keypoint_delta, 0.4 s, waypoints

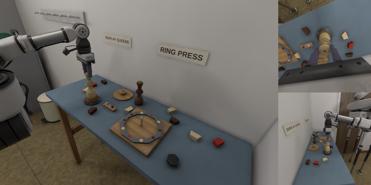R -274 313 692, 0 100 1, -72 -1 69, 37. Base. Camera 498, 2 52 85, 100 -5 0

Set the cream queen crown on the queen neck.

R500501500509500492491500509 B500500500
